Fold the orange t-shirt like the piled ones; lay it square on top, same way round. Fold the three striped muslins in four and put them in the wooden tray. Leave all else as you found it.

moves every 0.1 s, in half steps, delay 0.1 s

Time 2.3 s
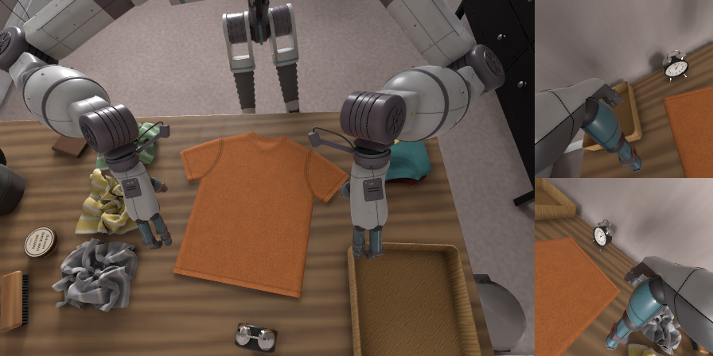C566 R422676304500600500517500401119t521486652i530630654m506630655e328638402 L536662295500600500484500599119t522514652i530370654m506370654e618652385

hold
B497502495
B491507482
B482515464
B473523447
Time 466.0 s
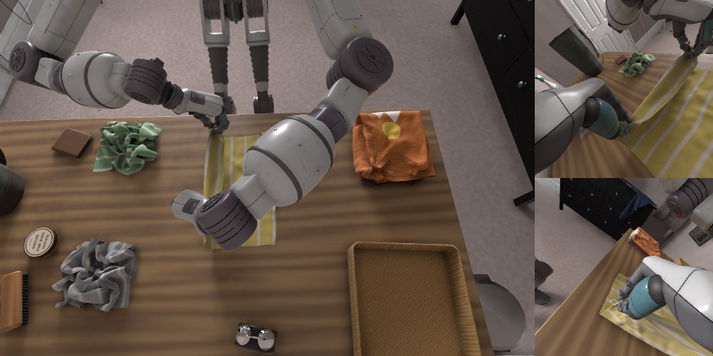C566 R447688378500600500600500503000t521547653i531564655m503560654e318658414 L446680303496600501591504459000t521452654i530437654m511437656e542632372

hold
hold
hold
hold
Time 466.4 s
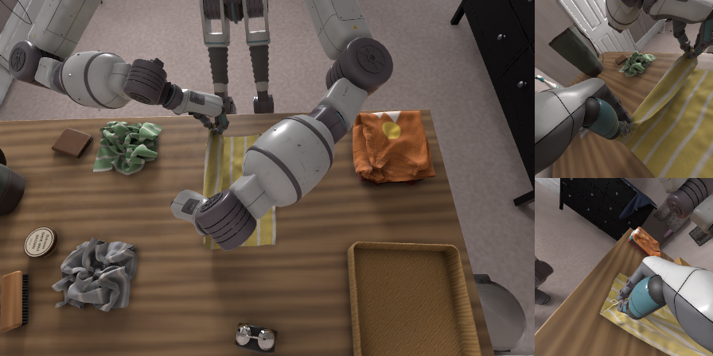C566 R447689379500600500600500503000t521547653i531564655m503560654e318658415 L446680303496600501591504459000t521452654i530437654m511437656e542632372

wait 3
R504500499 L506500500499502499500
R510500498 L514500500
R516500501 L523500500500504500500
R521502501 L530502498501504499500
R525506502 L534508500501506499500e513496504
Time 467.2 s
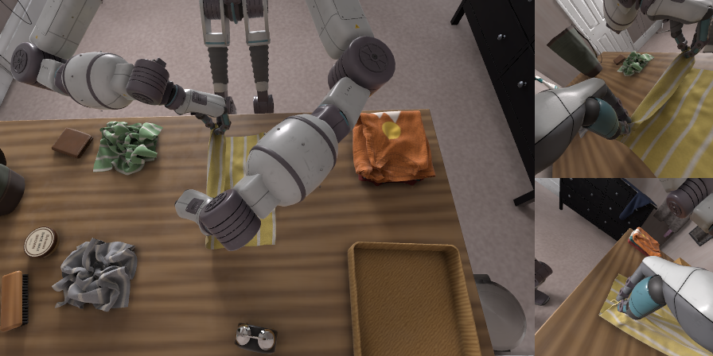C566 R449689379500600500600500503000t521547653i531564655m503560654e319658413 L449680303497600501590503457000t521452654i530437654m511437656e543632373

R525510502 L537512499501506499500e517496505
R525510502 L537516499500506500500e518500507
R525512502 L537516499500506500500
R525512502 L537518499499506499500
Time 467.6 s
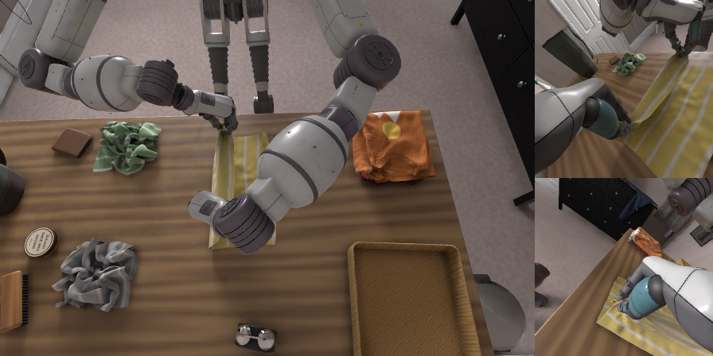C566 R453690379500600500600500503000t521547653i531564655m503560654e324661411 L456682303497600501589503454000t521452654i530437654m511437656e546631374

R524516504 L534520500500504497500
R523516502 L534524500500504497500
R521518501 L531526500501504499500
R523518502 L531528500499506499500
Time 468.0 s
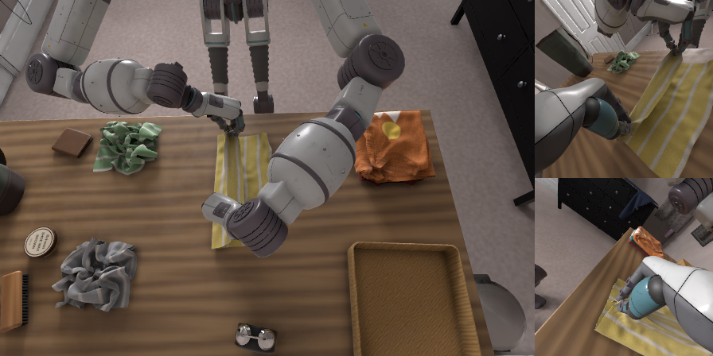C566 R458693379500600500600500503000t521547653i531564655m503560654e328664409 L463686303498600501587502451000t521452654i530437654m511437656e549633375

R523518502 L528528500499506499500
R520520503 L528528500499506499500
R520520503 L525530500
R520520503 L525530500499504499500
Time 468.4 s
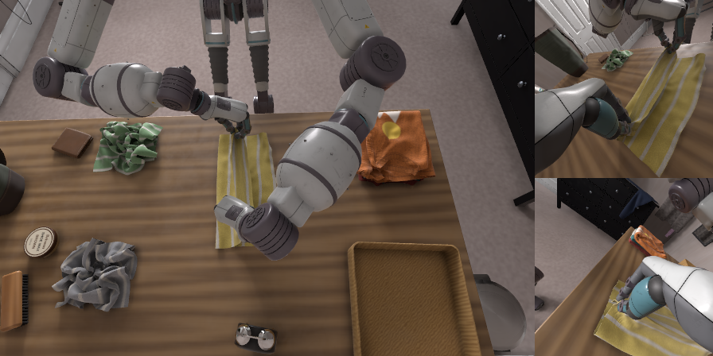C566 R463697380500600500600500503000t521547653i531564655m503560654e331667408 L469692303499600501585501448000t521452654i530437654m511437656e551635377

R520520503 L524532498499506499500e504504504
R517522503 L523534500e501502501
R516524504 L521534498501504499500
R514522503 L520532500500504497500
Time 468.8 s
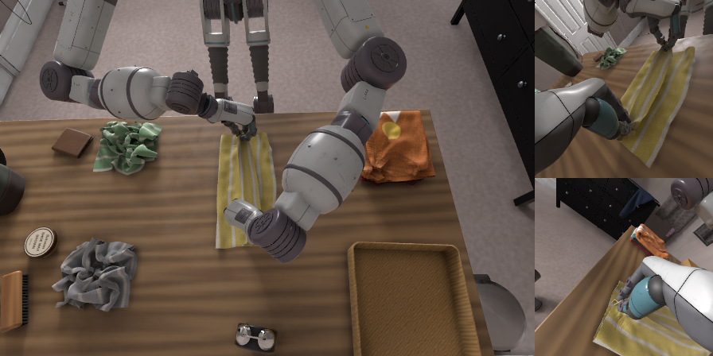C566 R467701380500600500600500503000t521547653i531564655m503561654e335669408 L474699303500600500584501446000t521452654i530437654m511437656e552636378

R514520503 L518528498499504499500
R510514501 L516520498499504499500
R509510503 L513514498
R503506503 L506508500
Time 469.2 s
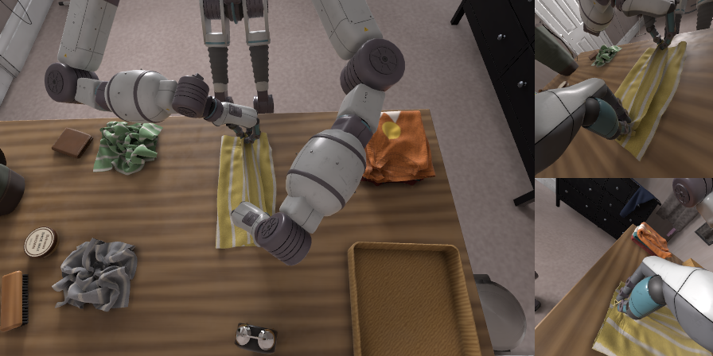C566 R469705380500600500600500503000t521547653i531564655m503561654e337671408 L477704303500600500583500444000t521452654i530437654m511437656e552638379

L501504499
hold
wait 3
R500504503 L500504500
R500510503 L500510500499500501500
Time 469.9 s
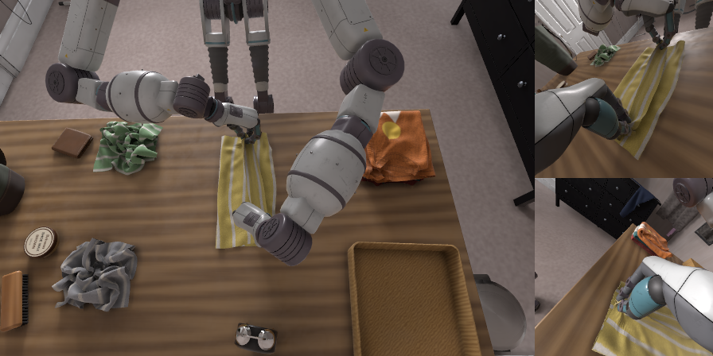C566 R470706380500600500600500503000t521547653i531564655m503561654e337672408 L478705303501600500582500443000t521452654i530437654m511437656e552639379

R500516503 L499518501
R500520500 L499516501
R500518500500498500500 L499510501
R497514500 L499506499
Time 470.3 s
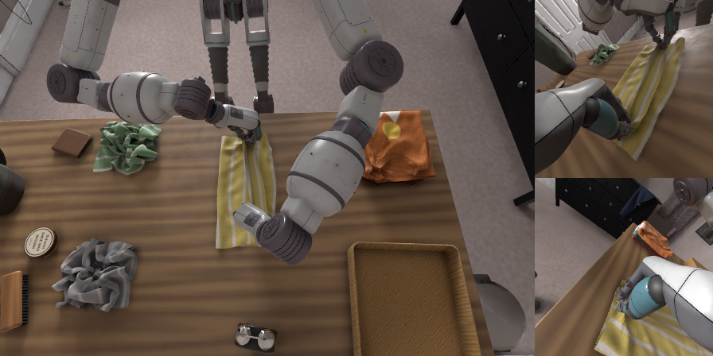C566 R470708380500600500600500503000t521547653i531564655m503561654e338673409 L478708304500600500582500443000t521452654i530437654m511437656e552640380

R499508501 L500506500
R499504501 L500506500
hold
hold
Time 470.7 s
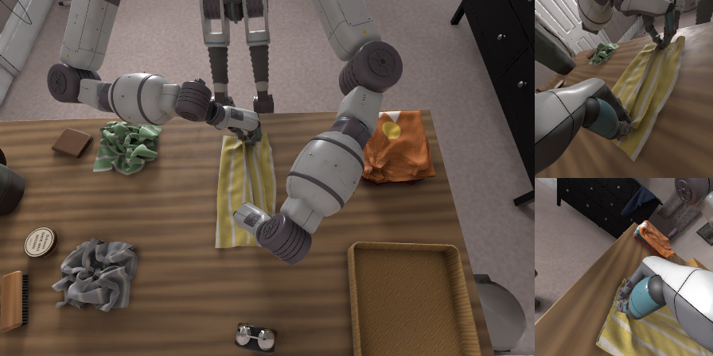C566 R470709380500600500600500504000t521547653i531564655m503560654e337673410 L477709304500600500582500443000t521452654i530437654m511437656e552641380

hold
Rt505538483i497472487 Li498522489m496515492
R500504500t504524490i498486493m502499497 L500500497t504473488i499510494m495507494
R503504500t501495499i499513501m502520502 L503500497t502499497i500490501m496492499
Rt501474500i499529499m500529501 L504500496t501518500i499479501m498482500
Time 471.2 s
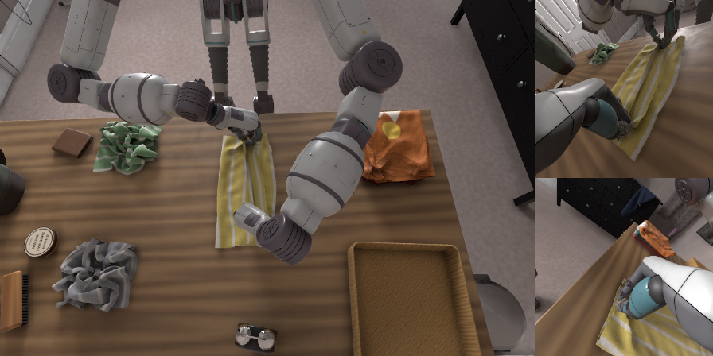C566 R470709380500600500600500504000t520548653i530566656m504563653e337673410 L477709304500600500582500443000t520451653i531435654m508435655e552641380

R506502500t501468501i500528499m501529501 L507500496t502523500i499479500m499477500
R506502500i500526497m502523499 L504500496t500519501i499485499m499484499
R508502500t500486500i500513499m503518499 L504500496t500507500i500494499m499493499
R506500500t500492499i500502500m503512499 L504500496i500499500
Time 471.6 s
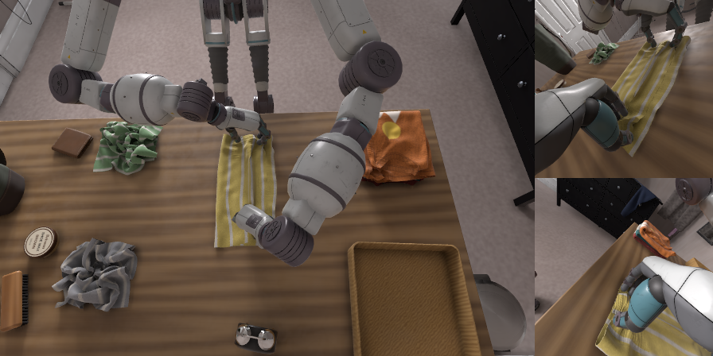C566 R471710380500600500600500503057t521520653i530598654m506596653e338674409 L478709303500600500582500443038t521471653i530413654m506413654e551641380

R506500500i500497501 L506500497
R506502500t501504500i500500501m500506501 L506500497
R508500500t501517499i500496500m498497501 L507500496
R508500500t502530496i500487498m498491500 L507502496
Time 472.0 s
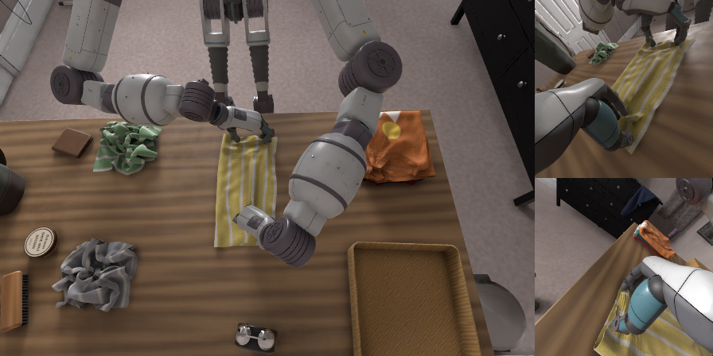C566 R472710380500600500600500503065t521517653i530599655m508605653e340674409 L480709302500600500582500443039t521472653i530413654m506413654e551641379

Rt503537491i500479496m499486498 L504504496
R506502500t502526493m500488498 L504504496
R506500500t500509499i500493500m500492500 L504502496
R508500500t499495504i500501502 L506502497
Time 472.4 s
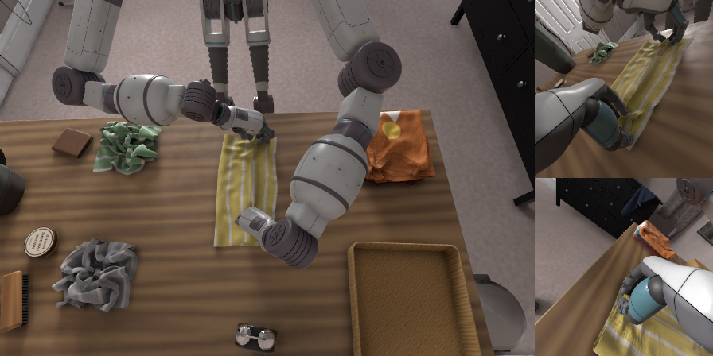C566 R474710380500600500600500503010t524554645i529578651m506591652e341674408 L481710301500600500582500443039t521472653i530413654m506413654e551641379

R508500500t498489505i500504502m500499501 L504504499
R507500501t499491504m500499501
R506500500t499494502 L500504500
R506500500t499496502i500502501 L500504500
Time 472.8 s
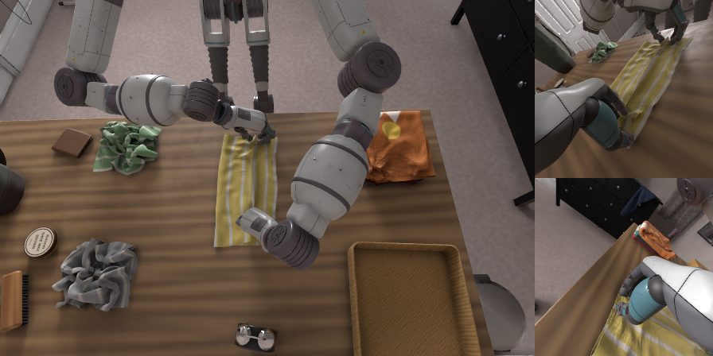C566 R475710380500600500600500503020t522544651i529581653m506588653e342675408 L481710301500600500582500443039t521472653i530413654m506412654e551641379

R506502500t500496501m500500501
R506502500t500497501i500502501
R507500498
Rt500498500
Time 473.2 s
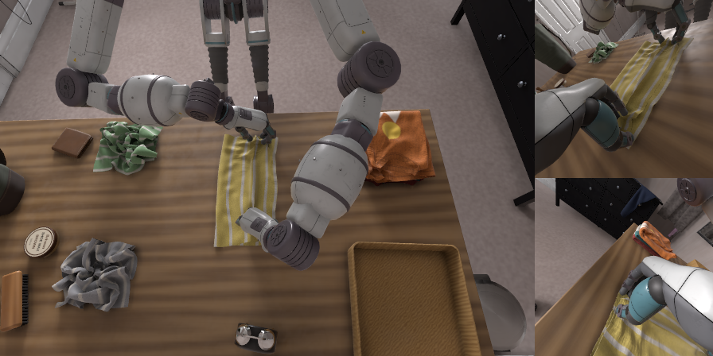C566 R476710380500600500600500503025t522540652i530584654m506587654e343675407 L481710301500600500582500443039t521472653i530413654m506413654e551641379

Rt500498501
R500502500
hold
Li501500501
hold
L501494499
L500484500i500499500
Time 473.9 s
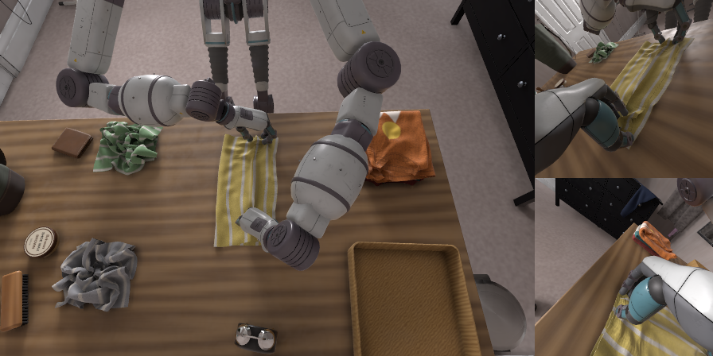C566 R477710380500600500600500503026t522539653i530584654m506587654e344675407 L481710301500600500582500443038t521472653i530413655m506412654e551641379

L500474500
L500474500
L500482500
hold
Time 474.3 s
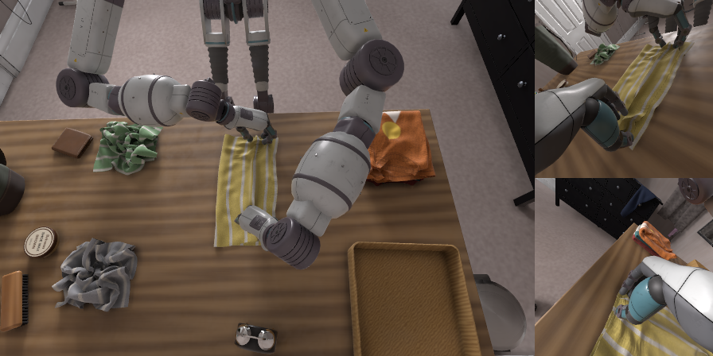C566 R477710380500600500600500503026t522539653i530584654m506587654e344675407 L481705301500600500582500443039t521472653i530412655m506412654e552639379

hold
hold
R503502500t500498500i500501500 Lt500497500i500505499m500503500
Rt500492500i500505500m500504500 L497500503500502500500t500493500i500509499m500506500
R506502500t500485500i500508500m500506500 L494500506500504500500t500490500i500511500m500509500
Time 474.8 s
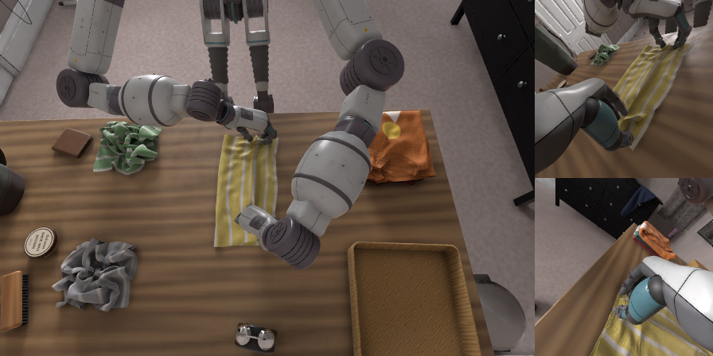C566 R477710380500600500600500503027t522538653i530585654m506587654e344675407 L481705301500600500582500443035t522470653i530415654m506414654e552639379

R508502500t500485500i500508500m500507500 L493500507501506501500t500494500i500504500m500504500
R511502500t500487500m500506501 L493498507501506501500t500497500i500504500m500505500
R508502500t500490500 L494498506500506500500t500497500m500504500
R506500500m499504501 L494498506500506500500t500493498i499506499m500502499
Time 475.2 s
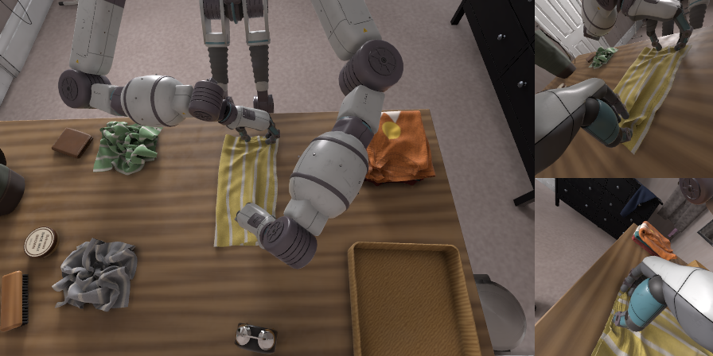C566 R479710380500600500600500503049t521523653i530593654m506592654e345676406 L480705302499600500580501440020t522463653i530423654m506422654e551639379

R506500500t500495500m499504501 L496500504t499500500i500501500m500501500
Rm499505501 Lt500499500i500501500
Rt500501500m500503501 Lt501490497i500506498m500504499
R500502500t500505500i500498500m501500500 Lt500501500i500498500m500501500
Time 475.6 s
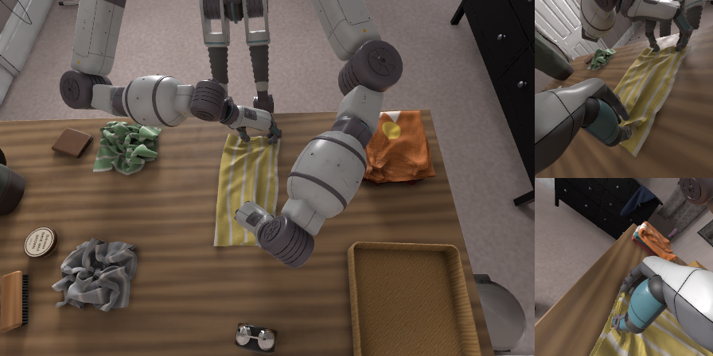C566 R479709380500600500600500503056t521518653i530594654m505595654e346676406 L479704303500600500579500438014t521459653i530426654m506424654e551639379

Rt500510500i500495500m501497500 Lt500503501
Rt501514499i500492499m500495499
Rt501510499
Rt500505500m500496500 L500504500
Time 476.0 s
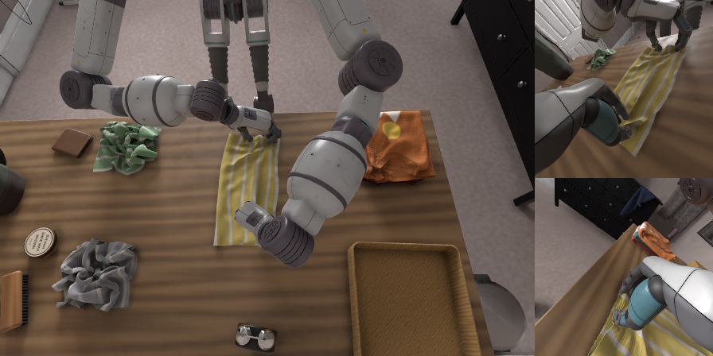C566 R480710380501600500600499503043t522527653i530589654m506593654e346676406 L479705303499600500579500438014t522459653i530425654m506425654e551639379

Rt499500500i500499500 L499508499
Rt499498501m500498501 L497512500
Rm500498500 L497514500500502500500
Rm500498500 L500516500
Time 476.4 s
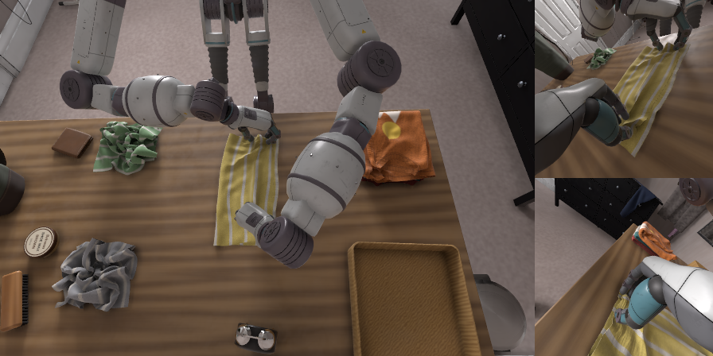C566 R480710380500600500600500503036t522530653i530585654m506589654e346676406 L479706303499600500579501438015t522460653i530424654m506425654e550640379

Ri500500501 L500518500
L500514500
Rm500499501 L500510500
Ri500499500
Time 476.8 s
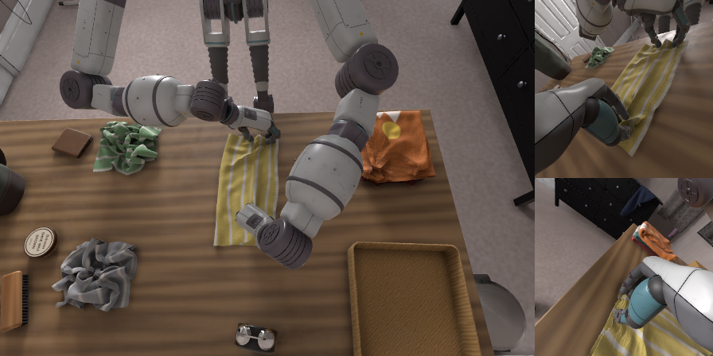C566 R480710380500600500600500503036t521530653i529586655m506587654e346676406 L479709303499600500578501438015t522460653i530424654m506425654e549641379

Rm500498500
hold
Ri500499500
hold
R500500500 Lt500502500i500498500m500497500
R500492500 L501502499t500506500i500494500m500494500
R500484500 L501504499t500509500i500491500m500491500
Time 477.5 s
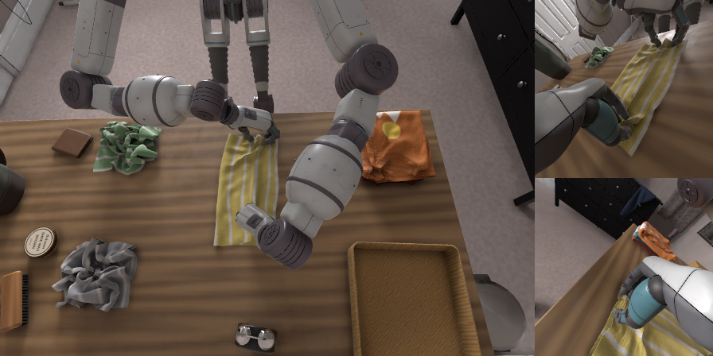C566 R480710380500600500600500503035t521530653i529584655m506586654e346676406 L479710303499600500578501438016t522460653i530424654m506424654e549641379

R500478500 L503504497t500511500i500490500m500490500
R500478500t500497500i500505500m500504500 L504502496t500511500i500489500m500489500
R500480500t500494500i500508500m500507500 L506500494i500491500
R500488500t500492500i500509500m500508500 Li500493500
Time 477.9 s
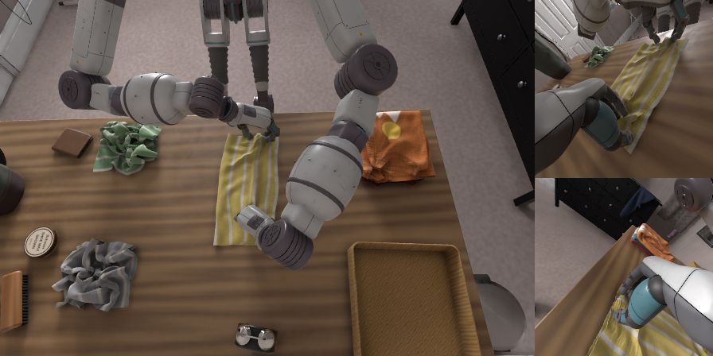C566 R479706380500600500600500503036t521529653i529585655m506586654e346675405 L480710302499600500578501438040t521472653i530412654m506412654e549642379

R500494500t500495500
Li500497501
R500500500t500501500i500499500m500499500 L500500500
R500498500t500497500i500502500m500502500 L500494500i500499501
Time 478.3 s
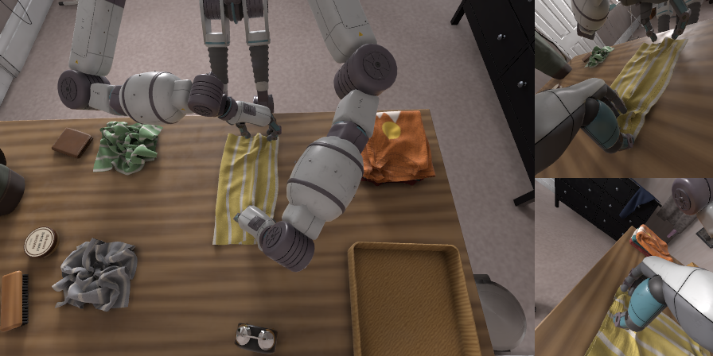C566 R479704380500600500600500503051t521522653i530594655m506594654e347674404 L480710302499600500578501438049t521476653i530406654m506408654e549641379

R500492500t500495500i500504500m500504500 L500486500i500501500
R499482499500502500500 L500474500500498500500
R496474499500504500500 L503464500500496500500i500502499
R490472493500508500500m500501500 L507458504500488500500i500502500
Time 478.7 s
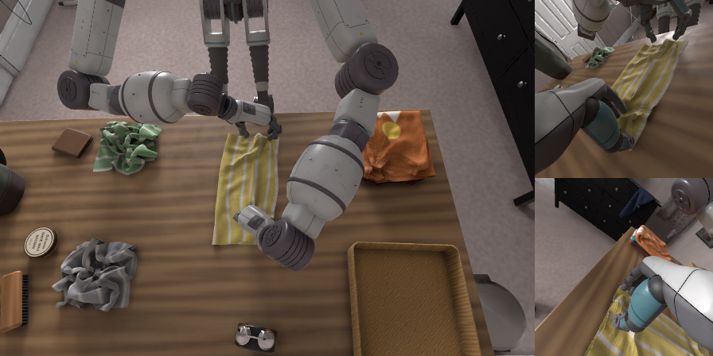C566 R479703380500600500600500503058t521519653i530597655m506597654e347674404 L480708302500600500578501438049t521476653i530406655m506408654e549641379

R483472489500514500500 L511460508500478500500
R479474485500520500500 L514468511500470500500
R477474486500522500500 L516474512500468500500
R476478485500522500500 L516474512501468501500e554496530
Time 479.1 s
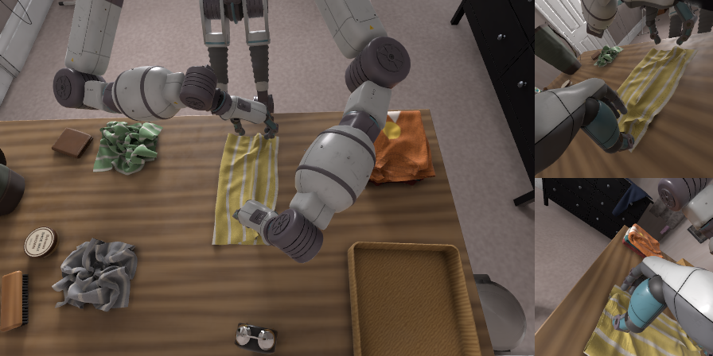C566 R476697378501600500600499494060t521518653i530598655m506598654e344672404 L482700303500600500586500449048t521476653i530408655m506408654e557639382

R474478483500522500500 L517476511500468503500e556492532
R474480483499524501500 L517476511499466501500
R476478485499524501500 L517478511500466500500
R476478485500524500500 L517476514500468500500
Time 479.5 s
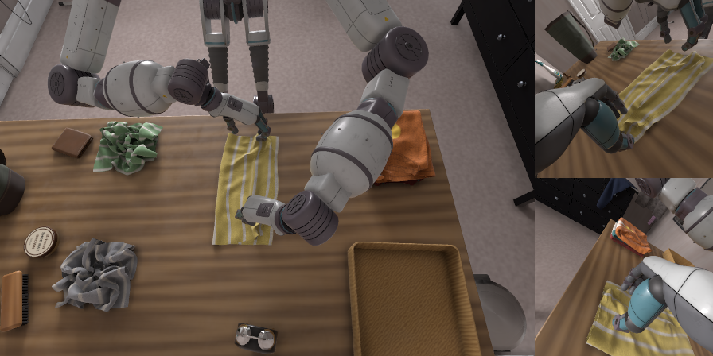C566 R471692375501600500598499478060t521518653i530598655m506598654e340671406 L485695305500600500595500470048t521476653i530408655m506408654e568638388

R474478483500522500500 L517476511501468501500
R473480485500522500500 L517476511499468501500
R474478483500522500500 L517476511499466501500
R474480483501524501500 L516476512500466500500
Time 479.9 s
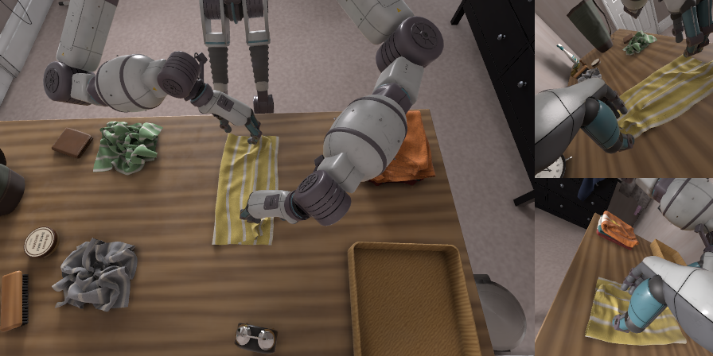C566 R467689372501600500594499465060t521518653i530598655m506598654e336670407 L488690307500600500599500489048t521476653i530408655m506408654e577637394

R474480483500524503500 L516476512500468500500e541482532
R476478485499522501500 L516476512500468500500e540480531
R476478485499522501500 L517476511500468500500e539484532
R476480485500522500500 L517476511501466501500e536488532
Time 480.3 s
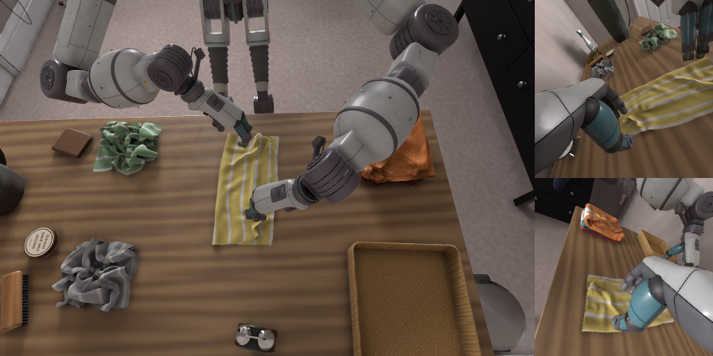C566 R462684369500600500587500450060t521518653i530598655m506598654e334668408 L492686310500600500599500512048t521476653i530408655m506408654e585633400

R474478483500522500500 L517476511499468501500e534484531
R476480485500522500500 L516476510499470501500e533480529
R477482486499520501500 L514478511500472500500
R481486488499518501500 L511482508500476500500
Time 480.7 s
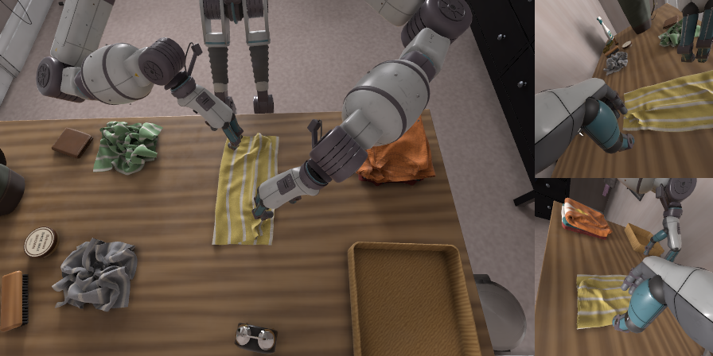C566 R457680366501600500578500438060t521518653i530598655m506598654e332667409 L495681312500600500594500534048t521476653i530408655m506408654e592630406

R484488490500512500500 L509486506500482500500
R491492494500508500500 L506494503500488500500
L504496501
hold
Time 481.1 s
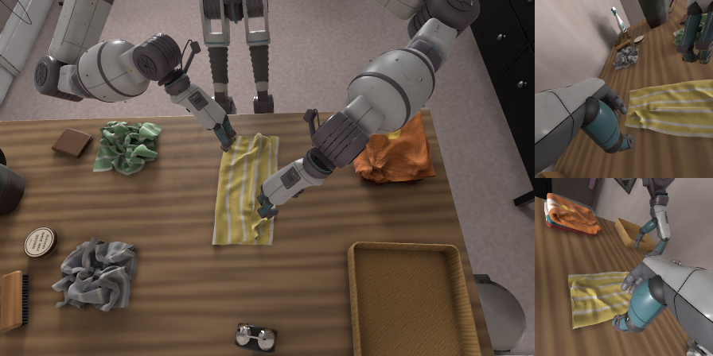C566 R453677364501600500570500429060t521518653i530598655m506598654e331667409 L497677313500600500587500549048t521476653i530408655m506408654e595628409

L500500500
hold
R500502500t500498500i500502500m500502500 L499502501t500502500i500498500m500498500
R500506494500502500500t500495500i500506500m500505500 L497506506500496500500t500506500i500494500m500494500
R500512489501506499500t500492500i500508500m500508500 L493512510501492501500t500509500i500491500m500491500
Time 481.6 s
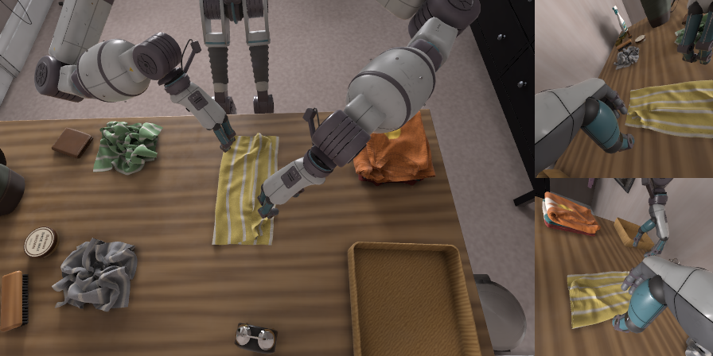C566 R453677364500600500570500429061t521517653i530598655m506599654e331667409 L497677314500600500587500550049t521477653i530407655m506407654e595628410

R501518482501508499500 L489518517501486501500t500511500i500490500m500490500
R501522476501512499500 L486522523501482501500t500509500i500492500m500492500
R501526470501514499500 L485526527501478501500t500505500
R501528467501514499500 L482530530501476504500
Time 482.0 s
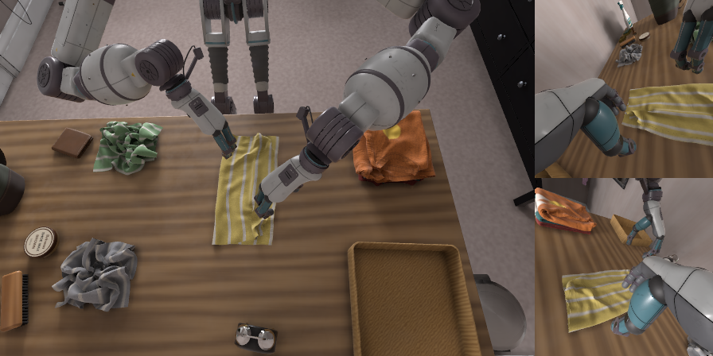C566 R453680360501600501566500425076t521510653i530606655m506606654e332668410 L495680317499600501582500557072t521488653i530396655m506396654e597629412

R500532466501514499500 L483532531501474504500
R500530466501516496500 L482530530501474501500
R501532467501516496500 L482530530501474501500
R501530467500516497500e507512504 L479530530503474503500
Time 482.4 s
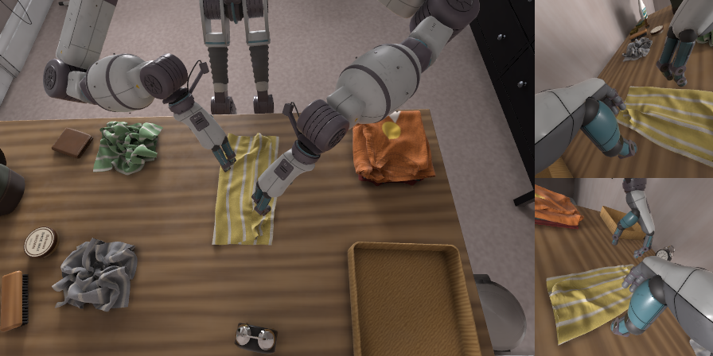C566 R453686354503600502558500419076t521510653i530606655m506606654e334672411 L492686323497600502571501571075t521490653i530394655m506394654e598632415

R500530466500516497500 L481532531503474503500
R500530466500516497500 L482532530503476503500
R500532466500516497500 L483530531501476501500
R501532467501516499500 L482530530501476501500e499518510
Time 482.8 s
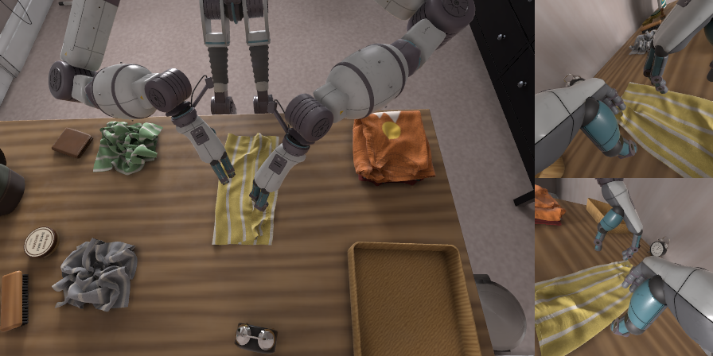C566 R453692347505600503549500413076t521510653i530606655m506606654e336674412 L488692329495600503557500582075t521490653i530394655m506394654e599636418

R501532470501514499500 L482532530500476503500e496520507
R501534473500514497500 L483536526501476501500
R501540479500514497500 L485542524501480501500
R503540483499512499500 L485540516501484501500
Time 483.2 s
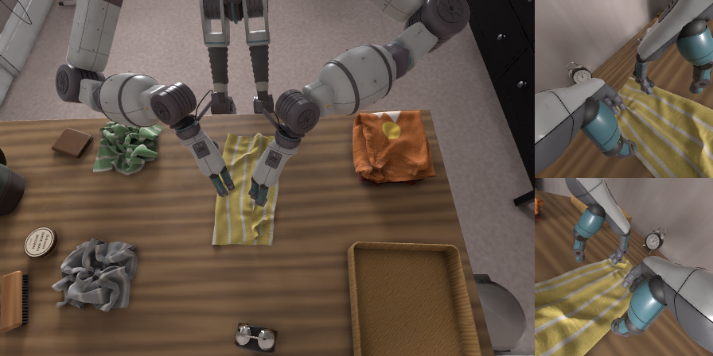C566 R453699341507600503540500408076t521510653i530606655m506606654e339678413 L485699335493600503542500591075t521490653i530394655m506394654e598640419

R504540490500510500500 L489540511500488500500
R506536494499508501500 L492536506500492500500
R503528497500506500500 L496530504500494500500
R503520500500504500500 L497522503500496500500
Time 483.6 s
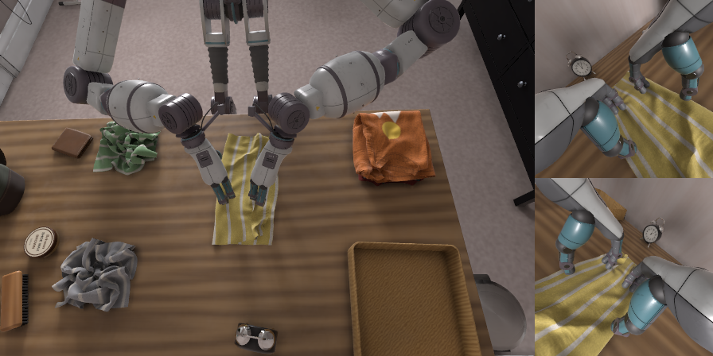C566 R454706338508600503532500405076t521510653i530606655m506606654e342681415 L482706337492600503534500594075t521490653i530394655m506394654e596646420

R500510500
hold
hold
hold
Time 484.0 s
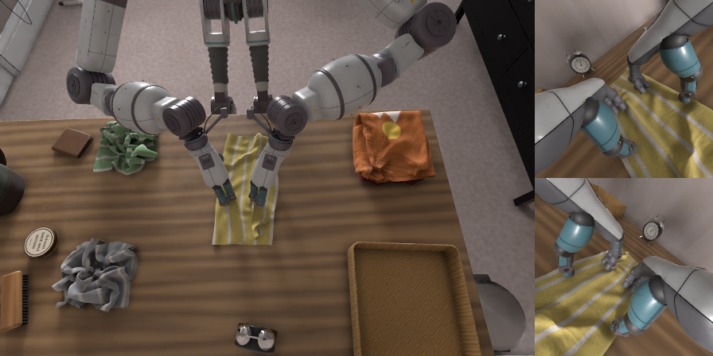C566 R454709338508600503531500405076t521510653i530606655m506606654e343683416 L482709337492600503532500595076t521490653i530394655m506394654e595648421

L500502500
R500504500 L500504500
R500506500 L500506500m500500501
R500510500 L500508500
R501510499 Lm500499501
R501510499500500500500m500500501
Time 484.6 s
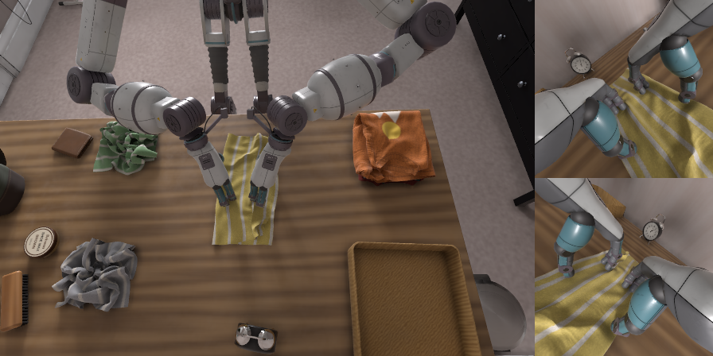C566 R454710338508600502531500405076t521510653i530606655m506606654e343683416 L482709337492600502532501595076t521490653i530394655m506394654e595648421

R500508500
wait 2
Rt500501500 Lt500499500
Rt500504500i500496500m500497501 Lt500495500i500503500m500504500
Rt500505500i500495500m500495501 L500506500500500500500t500494500i500504500m500505500
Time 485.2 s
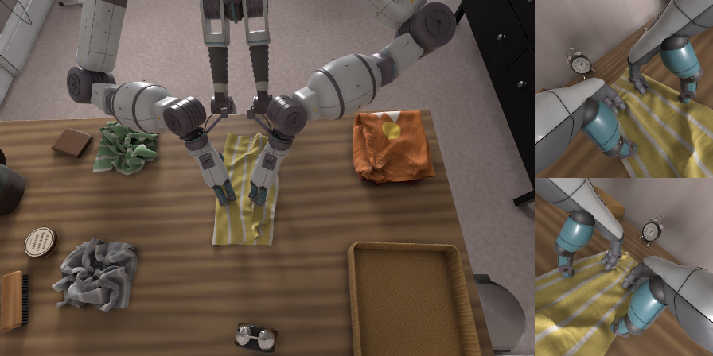C566 R454710338508600501531499405076t521509653i530606655m506606654e343683417 L482709337492600502532501595076t521490653i530394655m506394654e595648421

R500508500501500499500t500505500i500495500 Lt500495500i500504500
Rt500505500i500495500m500495500 L499508501t500496500i500505500m500505500
Rt500504500i500495500m500495500 Lt500496500i500505500m500505500
Rt500504500i500495500m500495500 L500506500t500496500i500505500
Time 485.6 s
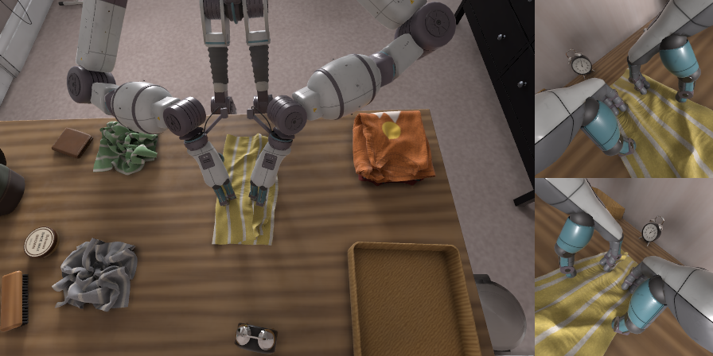C566 R454710338509600500531498405067t521514653i530600655m506603654e342683417 L482709337492600501532502595066t521485653i530399655m506398654e595649421

R500510500t500504500i500495500m500495500 Lt501496500i500505500m500504501
Rt500504500i500495500m500495500 L501508499t500496500i500505500m500504501
Rt500504500i500495500 Lt500496500i500506499m500504500
R500508500501502501500t500505500i500495500m500496500 Lt500496500i500506500m500505500
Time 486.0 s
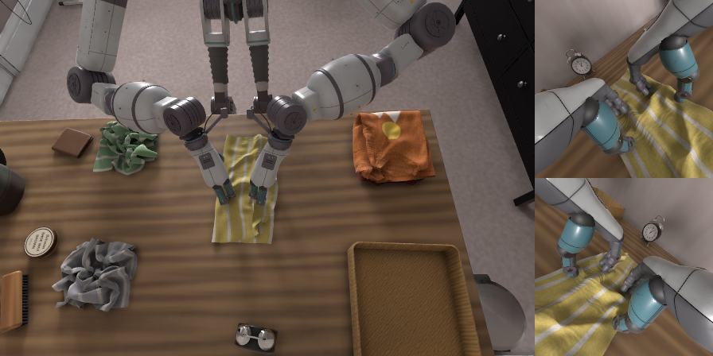C566 R455710338509600501531498405058t521517653i529593655m506598654e342683417 L482709337492600501532502595057t521481653i530406655m506402654e595649421

Ri500495500m500496500 Lt500496500i500505500
R500510500t500505500i500495500m500496500 Lt500496500i500504500m500504500
Ri500495500m499496500 Lt500496500i500505500m500504500
Rt500505500i500495500m499496501 Lt500496500i500505500m500504500
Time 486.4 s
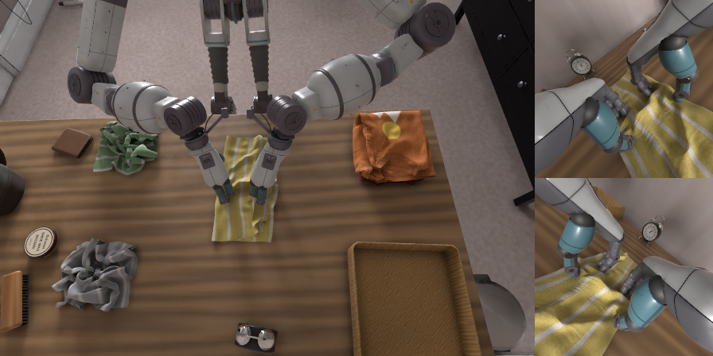C566 R455710338509600501530498405050t521521653i529587655m506596654e343683417 L482709337492600501532502595049t521478653i530412655m506405654e595649421

R499508499t500505500i500495500m500496501 Lt500495500i500505500m499504501
Rt500505500i500495500m500496500 Lt500495500i500505500m499504501
Rt500505500i500495500m500501500 Lt500495500i500505500m500504500
R499510501t500505500i500494500 Lt500495500i500505500m500505500
